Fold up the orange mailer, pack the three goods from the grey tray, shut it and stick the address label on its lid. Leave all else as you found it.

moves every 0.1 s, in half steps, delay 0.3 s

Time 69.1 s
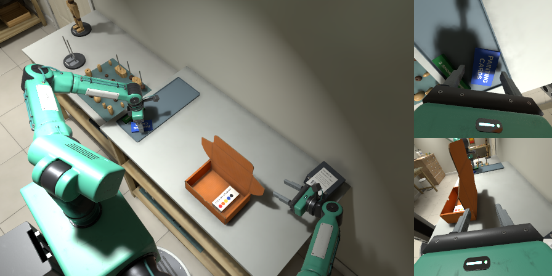C556 R582800394431535564568500573059e572760281 L433835493500600500515500401081e355733466

hold
L501496497500500500496
hold
L498496497502500499496
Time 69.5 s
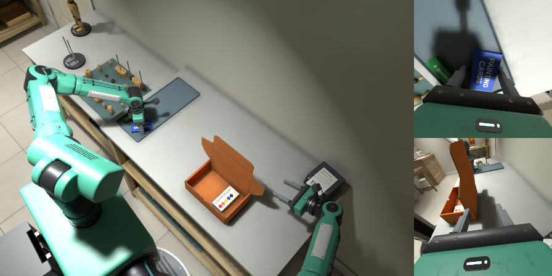C556 R582799394432535564568500573059e572760281 L433839492500600500516500401077e357735467

L499498498
L499498498500500500496
hold
L501498497500500500496
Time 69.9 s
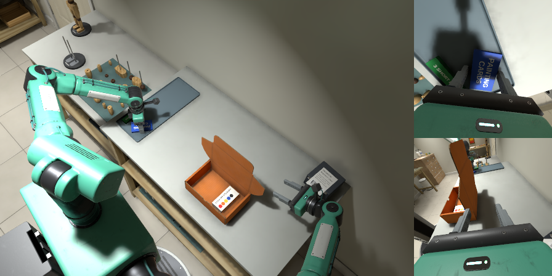C556 R582799394432535564568500573059e572760281 L433838492500600500516500401069e357734467

hold
L499498498500500500496
hold
L499496498500500500496
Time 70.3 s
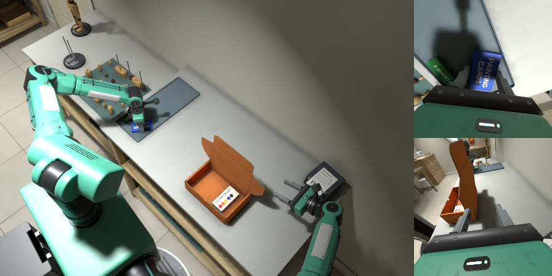C556 R582800394432535564568500573059e572760281 L433839492500600500516500401061e357734467

hold
L501498497501500502496
L501498497501500502505
hold
hold
